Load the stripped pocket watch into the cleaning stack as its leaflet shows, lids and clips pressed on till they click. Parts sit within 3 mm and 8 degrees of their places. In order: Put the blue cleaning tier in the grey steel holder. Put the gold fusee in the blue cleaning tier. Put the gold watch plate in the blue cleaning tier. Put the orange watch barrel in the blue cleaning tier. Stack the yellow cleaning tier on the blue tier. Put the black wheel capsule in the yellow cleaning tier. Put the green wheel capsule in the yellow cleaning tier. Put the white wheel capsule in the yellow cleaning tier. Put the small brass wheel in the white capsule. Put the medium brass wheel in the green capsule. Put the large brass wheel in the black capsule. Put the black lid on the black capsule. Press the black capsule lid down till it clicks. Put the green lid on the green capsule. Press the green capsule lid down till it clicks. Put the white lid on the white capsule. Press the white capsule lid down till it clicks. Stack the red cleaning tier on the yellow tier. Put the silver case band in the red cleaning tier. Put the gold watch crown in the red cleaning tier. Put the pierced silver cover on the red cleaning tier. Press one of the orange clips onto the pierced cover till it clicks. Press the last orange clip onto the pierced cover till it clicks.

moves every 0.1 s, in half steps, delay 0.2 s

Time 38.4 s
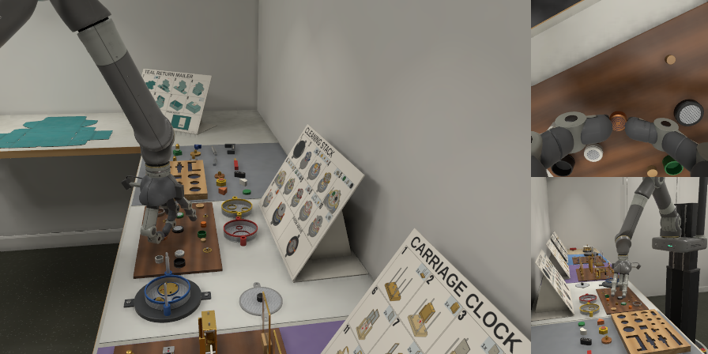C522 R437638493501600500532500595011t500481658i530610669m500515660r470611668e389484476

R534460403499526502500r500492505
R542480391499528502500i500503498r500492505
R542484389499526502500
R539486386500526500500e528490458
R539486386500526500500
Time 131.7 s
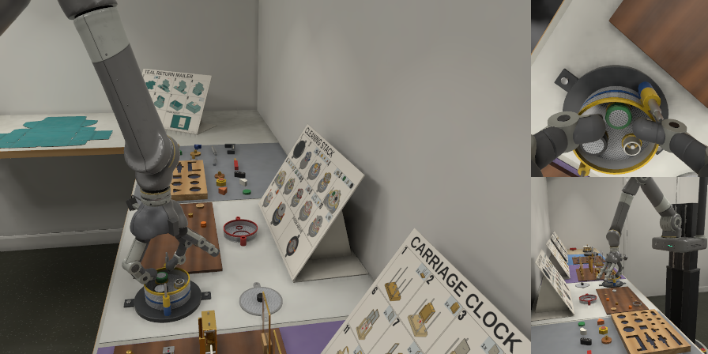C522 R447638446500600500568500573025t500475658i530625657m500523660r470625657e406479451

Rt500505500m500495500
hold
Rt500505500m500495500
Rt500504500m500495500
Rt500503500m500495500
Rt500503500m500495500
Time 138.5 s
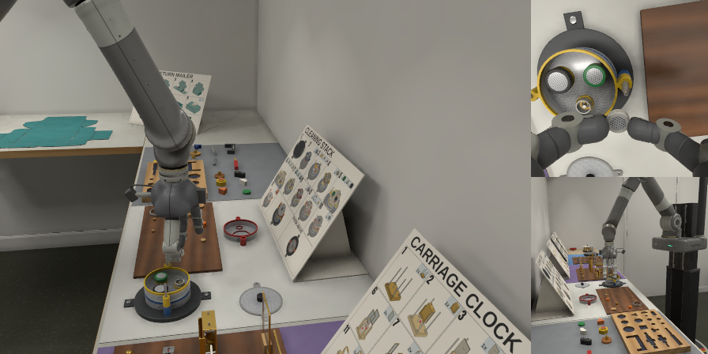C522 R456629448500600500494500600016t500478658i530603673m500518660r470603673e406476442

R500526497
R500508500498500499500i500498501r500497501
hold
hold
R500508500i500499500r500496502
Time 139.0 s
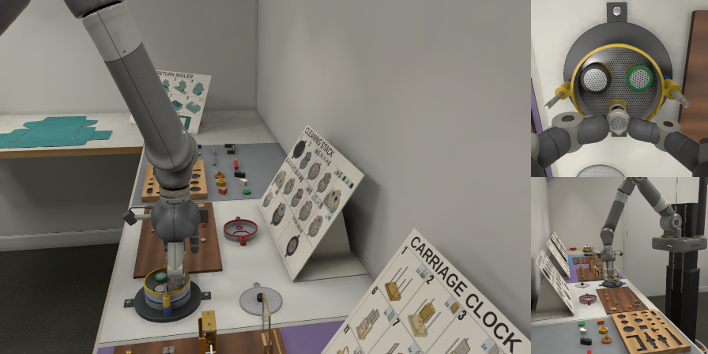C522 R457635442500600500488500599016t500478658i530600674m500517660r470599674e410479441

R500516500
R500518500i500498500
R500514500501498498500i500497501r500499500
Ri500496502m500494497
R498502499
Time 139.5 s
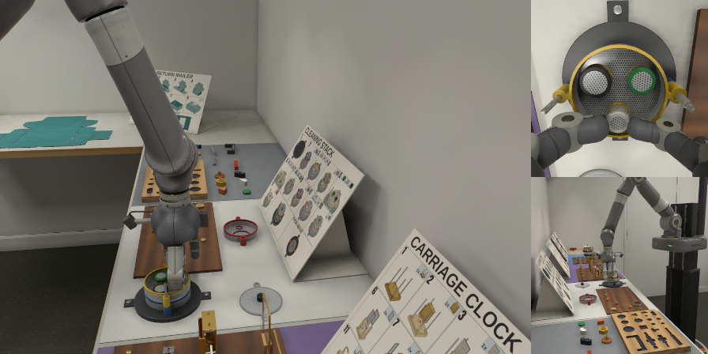C522 R457638442500600500488500599016t500478658i530598675m500517660r470595677e413481441

hold
hold
hold
Rt500503499m500495498
Rt500501499m500498499
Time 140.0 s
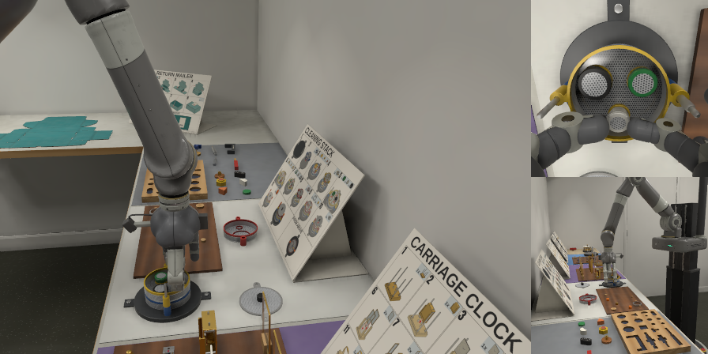C522 R457639442500600500487500599016t500478658i530595677m500517660r470594676e413481440

Rt500499500m500501500
Rt500498500m500502500
Rt500497500m500503500
Rt500499500i500510495m500503500r500510495
Ri500517491r500519489
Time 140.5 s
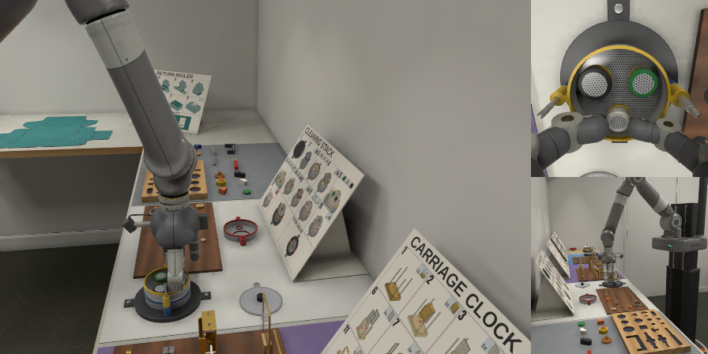C522 R457638442500600500487500599018t500477658i530595677m500518660r470594676e413481440

Ri500521487r500520489
Ri500519486r500519487
R500496500r500512491
R500494500i500509493r500509493
Ri500505496
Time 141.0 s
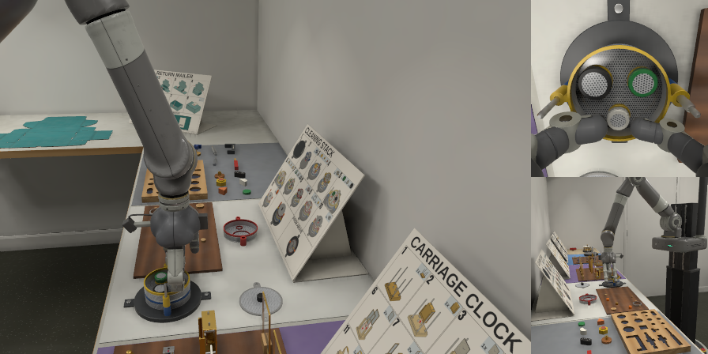C522 R457638442500600500487500599021t500476658i530617663m500521660r470617663e413481440

Ri500503498
Ri500501499r500501499
Ri500501499
Rt500504500m500496500
Rt500505500m500495500
Rt500505500m500495500
Rt500504500m500495500
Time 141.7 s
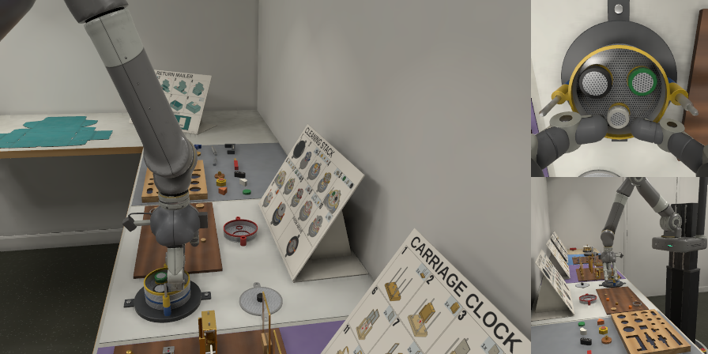C522 R457638442500600500487500599018t500478658i530624657m500519660r470625657e412480440

Rt500503500m500496500
Rt500503500
Rt500499500
Rt500501499i500497503m500496498r500497503
Rt500502500i500501500m500499500r500499500
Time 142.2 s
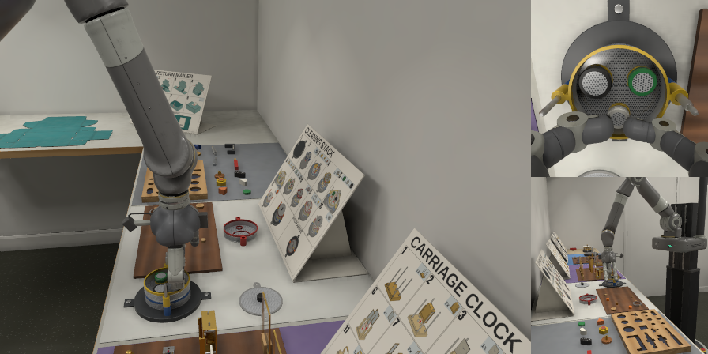C522 R457638442500600500487500599007t500483658i530624657m500513660r470625657e412480440

R500504500t500502499i500499501m500498499r500499501
R500510500t500503499i500496503m500496498r500497503
R500512500t500501500i500501499m500501500r500504496
R500512500i500505496m500502501r500504497
R500514500i500505496m500504502
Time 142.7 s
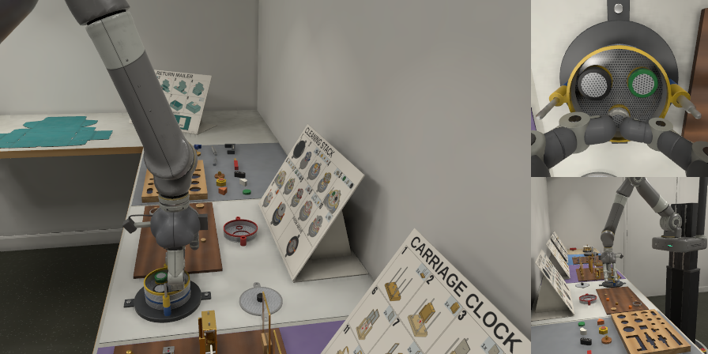C522 R457639442500600500487500599001t500485657i530619662m500509658r470621660e413481440

R499518502t500500502i500503497m500504503
Ri500501499m500504503
Rt500500503m500505504
hold
Rm500505504
R499514502t500499503m500505504
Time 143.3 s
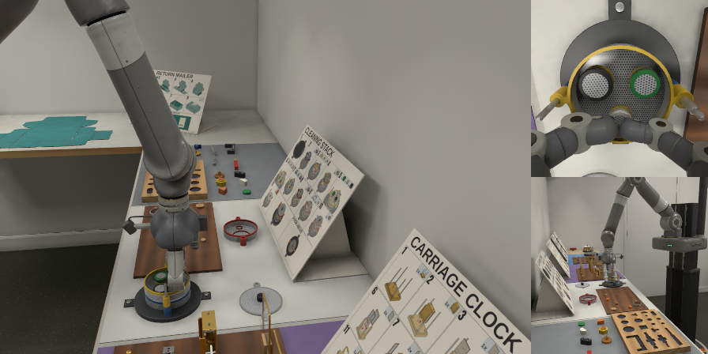C522 R457639442501600500487501599001t500486657i530625657m500511659r470624658e414482441

R499500502
R499482502t500498503m500506504
R499468502
R499464502t500499499m500499499
R500476500m500497498
Rt500500498
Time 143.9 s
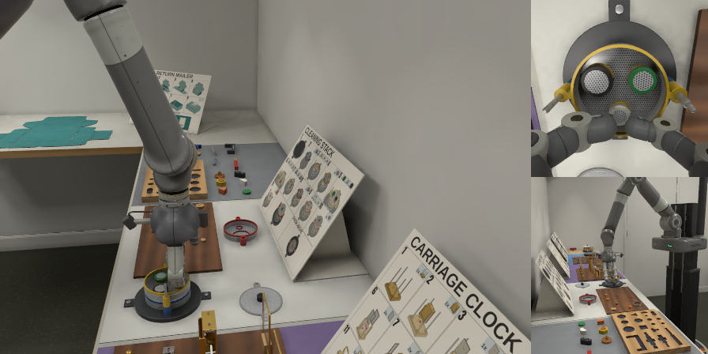C522 R457635442500600500487500599008t500485660i530625657m500516663r470624658e410478440

hold
Rm500499499
R500498503t500496500m500504499
R505488512500496500500t500487501m500512500
R512480529500492500500t500480501m500520500
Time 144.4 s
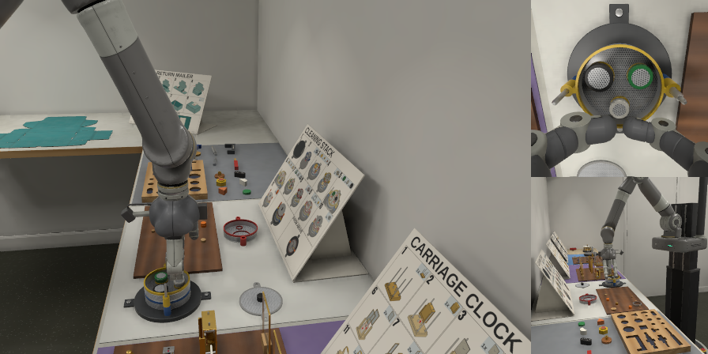C522 R457633442500600500487500599005t500485658i530625657m500513660r470624658e409477440

R523486559500484500500t500479506m500526512
R531498587499474502500t500476515m500522516
R538506600499472502500t500471516m500526515e511530552
R541506603500472500500t500471512m500525508e513534550
R540506602501470498500t500479505m500519503e514536546
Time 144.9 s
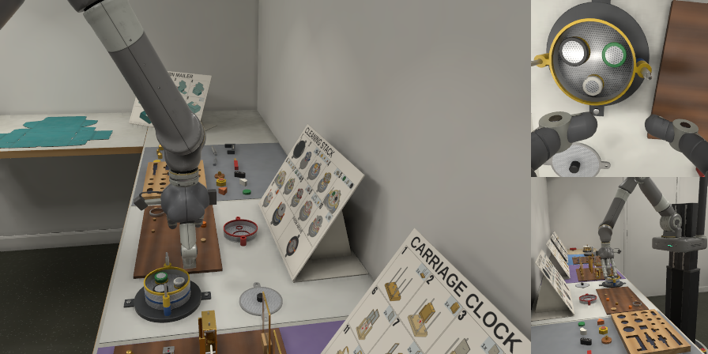C522 R463630457500600500472500596061t500459668i530625657m500543673r470624658e409480448

R540506602501470498500
R541508603500470500500
R540508605500470500500t500498500
R540506602501472498500t500499500
R538506600503472500500
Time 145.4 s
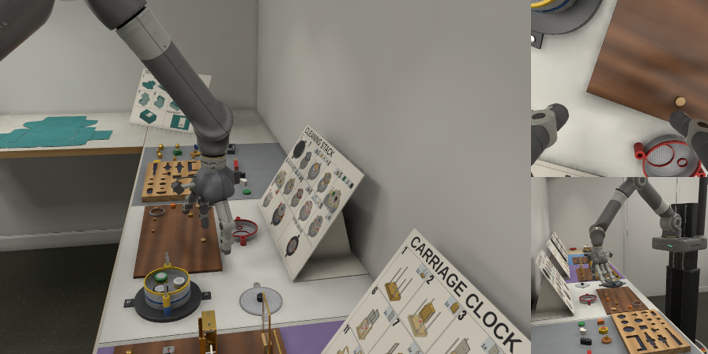C522 R475632486499600499446501584108t500433676i530625657m500565678r470624658e414492460

R539508596501472498500
R536514591501474498500
R524520565501482498500
R513524532501490498500
R507516511
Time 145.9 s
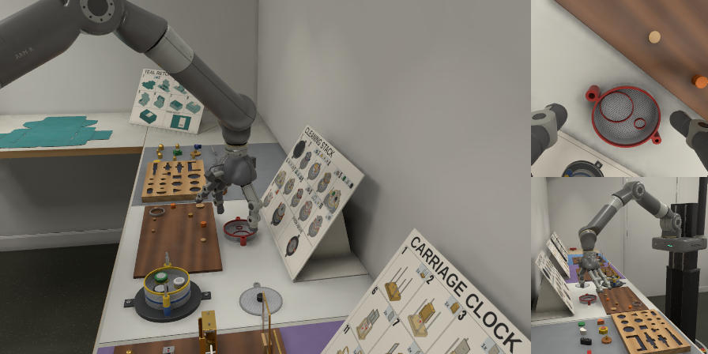C522 R485635512499600499426500567109t500432676i530625657m500565678r470624658e419508470

hold
hold
hold
hold
R500520500
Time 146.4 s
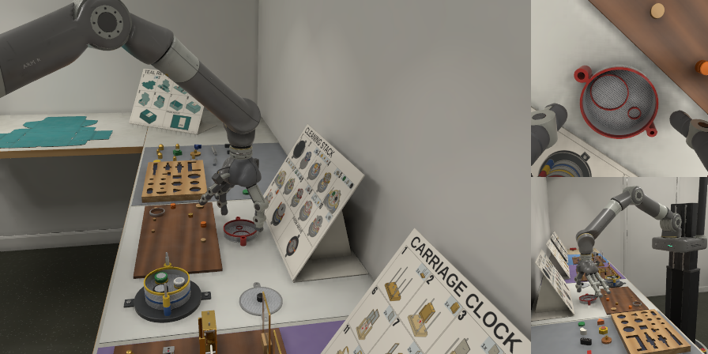C522 R486637515500600499424500565109t500432676i530625657m500565678r470624658e420510470

R499540502
R500542500500498500500
R501528498
R500516497
hold
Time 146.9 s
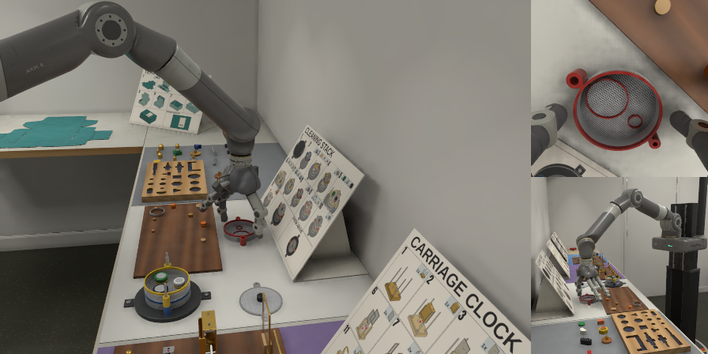C522 R486645515500600499424500565109t500432676i530625657m500565678r470624658e422515471

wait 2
Rt500506500m500496500
hold
Rt500505500m500496500
Rm500495500
hold
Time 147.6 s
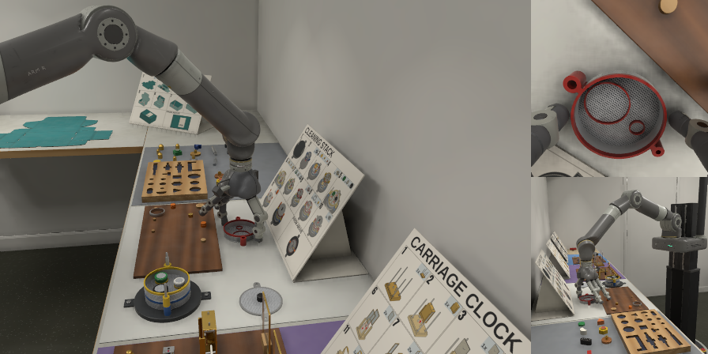C522 R486646515500600500424500565101t500437676i530625657m500562678r470624658e422516471

Rt500502500m500495500
Rt500503500m500495500
Rt500503500m500495500
Rt500504500m500495500
Rm500500499
Rt500501500i500499501m500496500
Rt500504500i500495504m500491500r500498502
Rt500507500i500493506m500486500r500493506
Ri500493506r500490508
R498490499500504500500t500510500i500492506m500487499r500490508e493492505
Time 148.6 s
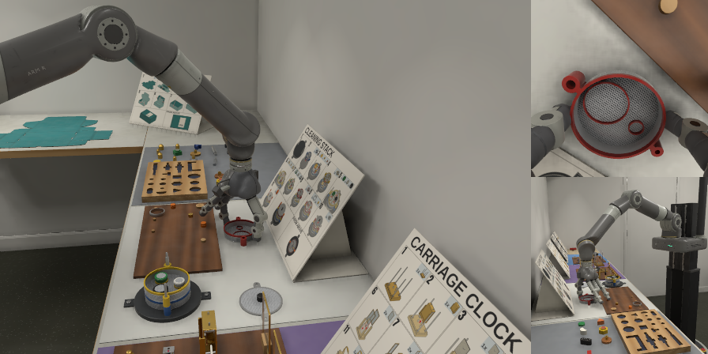C522 R486646515500600499424500565090t500440676i530621660m500553678r470622660e422516471

R498472499500510500500i500492506r500492506e487480502
R493460489500524500500i500492506r500493505e484466497
R485458469500546500500i500492505e477452493
R478462452500564500500i500492505e472444492
R474470444500570500500r500497501e471446491
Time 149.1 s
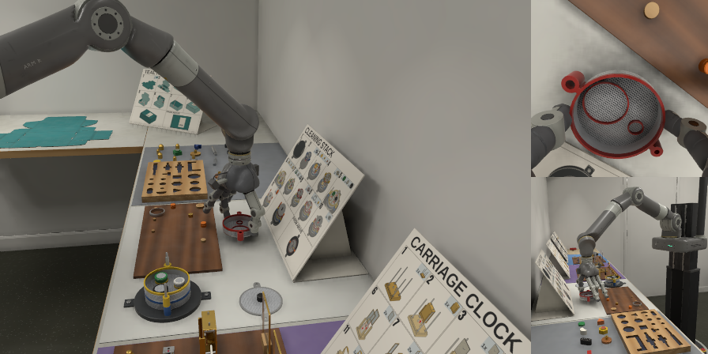C522 R484639511500600500439500579089t500440676i530610669m500553678r470609669e418508471

R472476440500570500500i500493504r500498501e471452494
R471480439499572502500r500497502
R471480439499572502500r500494503
R471480439500570500500i500497501r500495503
R472480440500570500500i500497501r500498501
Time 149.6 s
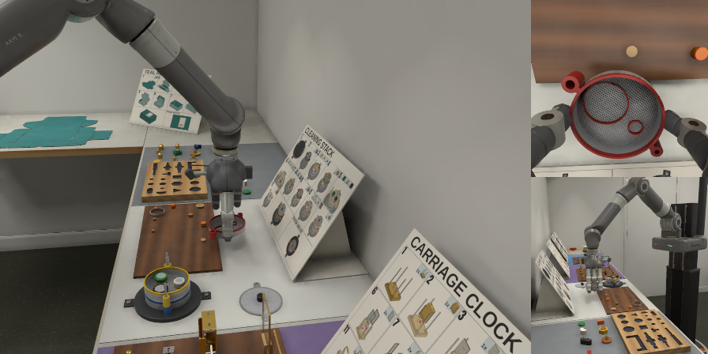C522 R476632495500600500504500600089t500440676i530600674m500553678r470605672e410495469

R471480439499572502500r500497501
R471480439499572502500i500496501r500498501
R471480439499570502500e470474498
R472480440499570502500r500497501e470476501
R472480440499570502500e473476498
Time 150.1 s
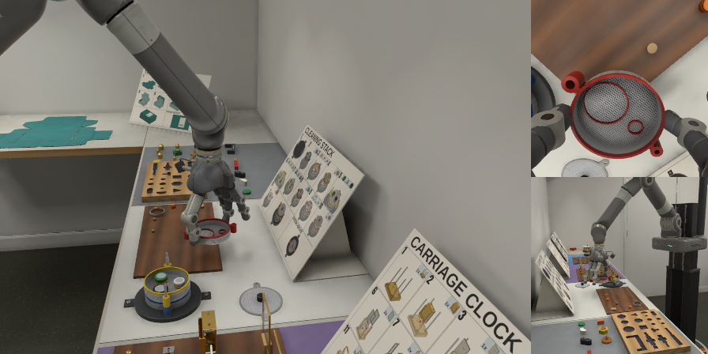C522 R468627478500600500567500574089t500440676i530595676m500553678r470600674e402485467

R472480437500570500500e473478495
R472480437500570500500t500508500m500486499r500497501e471480497
R471480439499570502500
R471480441499570502500
R471480439499570502500
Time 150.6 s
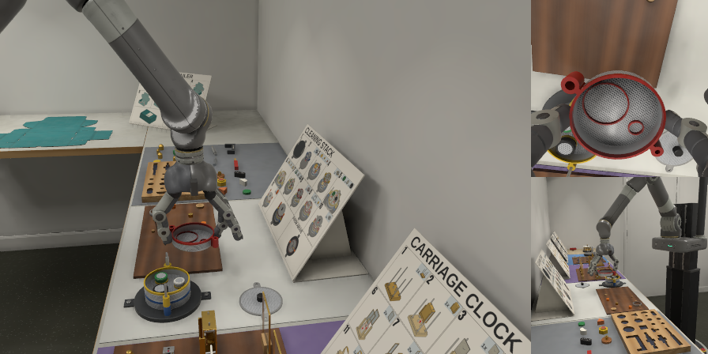C522 R460621461501600500599499514090t500440676i530594676m500553678r470595676e394479465

R472480437499572502500
R472486440500570500500
R472496443500568500500
R478512455499554502500e502508513
R488530474499532502500e519522518
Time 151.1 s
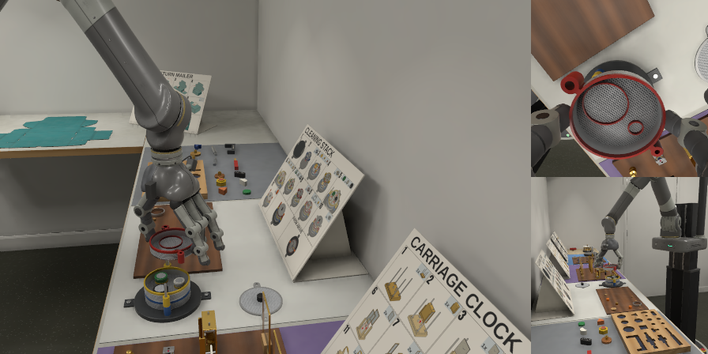C522 R453617444501600501585500448090t500440676i530594676m500553678r470595676e389475464

R496530492499514502500
R500516497500504500500
hold
hold
hold
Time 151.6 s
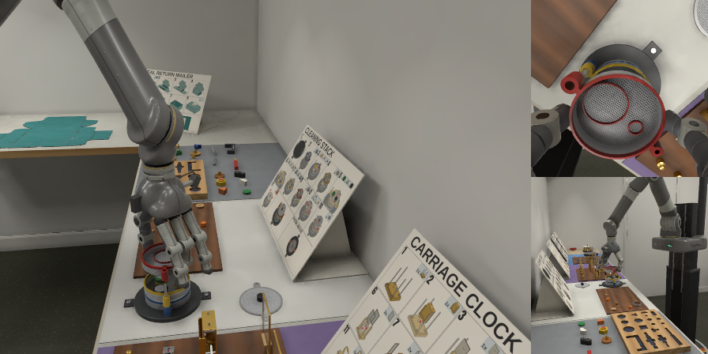C522 R451622440500600500576500435090t500440676i530594676m500553678r470595676e392478466

R500508500498500499500
R498518499497500497500
R498522499
R500522500
R501522498
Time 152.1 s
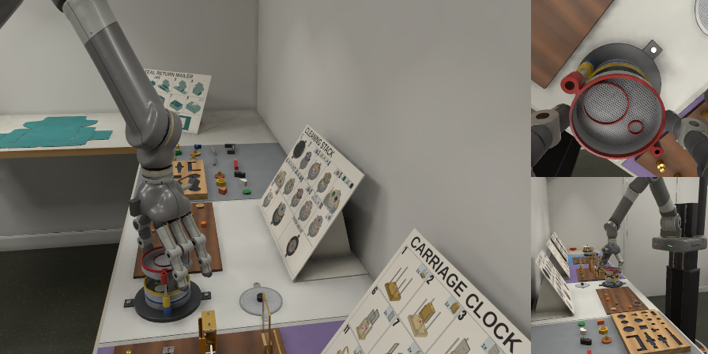C522 R451626441501600499576498435090t500440676i530594676m500553678r470595676e393480468

R500520500
hold
R500502500
hold
hold
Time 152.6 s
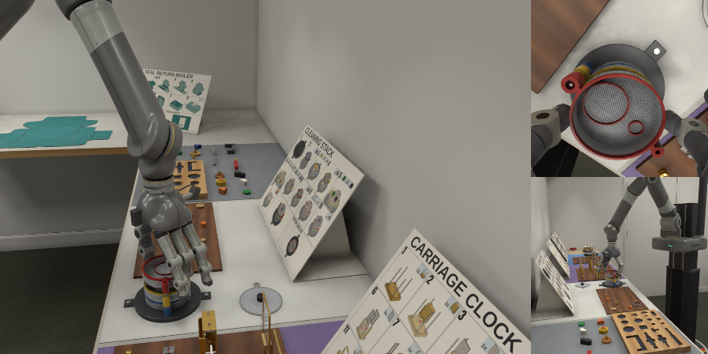C522 R451630440501600499576498435089t500440676i530594676m500553678r470595676e396482468

R500504500
R500508500
R500508500
R500508500
R499510502
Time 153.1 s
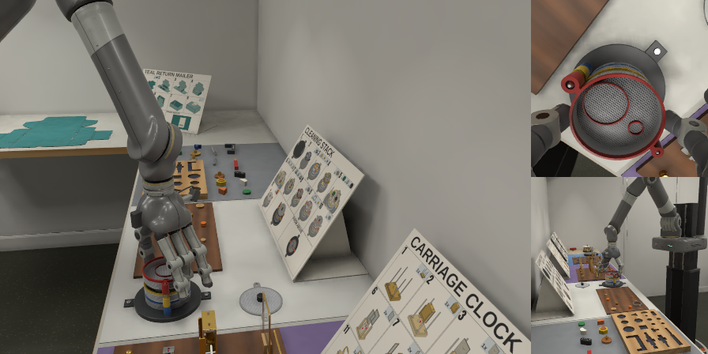C522 R451631440501600499576498435089t500440676i530594676m500553678r470595676e397483468

R500510500500498500500
hold
hold
hold
Rt500507500m500490499
Rt500502500m500497500
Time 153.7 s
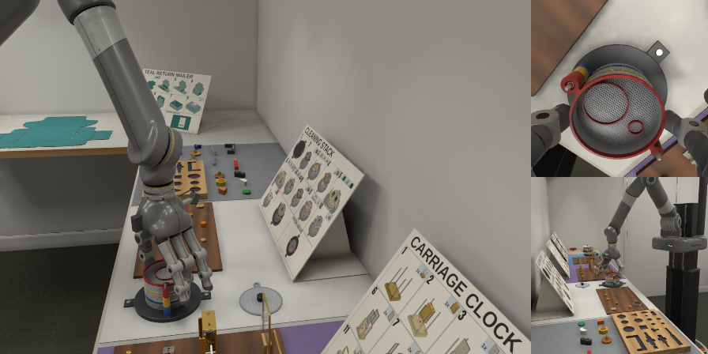C522 R451633440501600499576498436094t500438676i530594676m500555678r470595676e398484468

Rt500499500m500501500
Rt500498500m500502500
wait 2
R500498500t500498500i500502499m500501500r500502499
R500486500
R500474500m500501500
R497468500t500496500i500512494m500508500r500513493
R499472502t500495500i500516491m500509500r500520489
R500484500t500496500i500521488m500507500r500520488
Rt500499500i500514491r500516489
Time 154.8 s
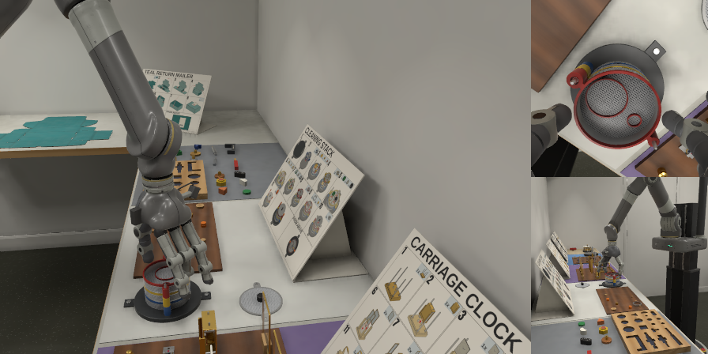C522 R451627441502600499577498436100t500436676i530601673m500559678r470602673e394480467

Rt500501500i500511492r500510492
Ri500507494r500507494
Rt500500499i500506495
R500498503t500501500i500504496m500496500r500502498
R496488517500498500500t500509500m500488500
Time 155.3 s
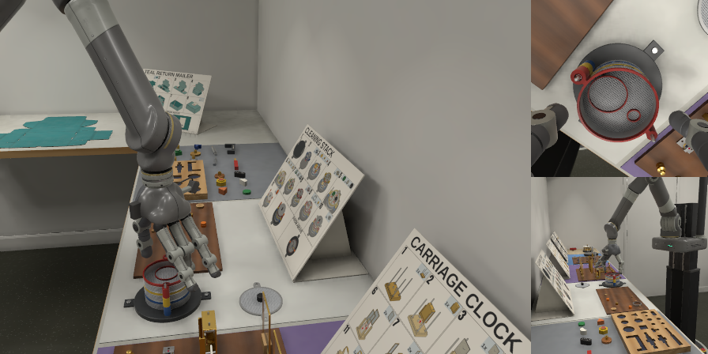C522 R451626440501600499577498436106t500434676i530621660m500564678r470623659e394480467

R489482538500494500500t500511500m500488500
R477492570500488500500t500511500m500488500
R470508600500484500500t500507500m500488495e454506542
R467516616500482500500t500505500m500488491
R466518618500482500500t500505500m500488486
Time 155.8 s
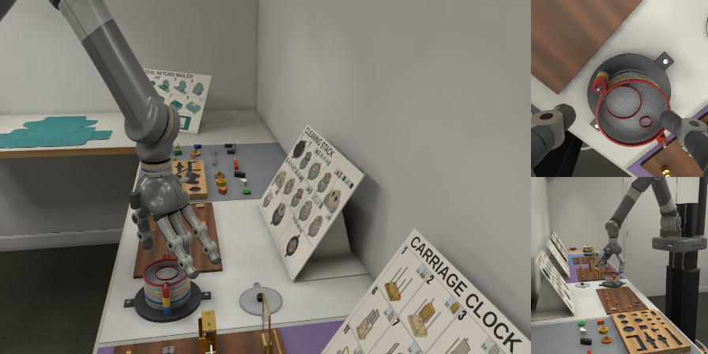C522 R447624452501600499580498441084t500444676i530624657m500551678r470622659e385479473

R464518617502482501500t500508497m500490486
R464516614502482501500t500511490m500496493
R464518617502480501500t500512487m500497496
R466518618502480501500t500512485m500501500e460528542
R464518617502482501500t500507497i500499501m500496497r500501499
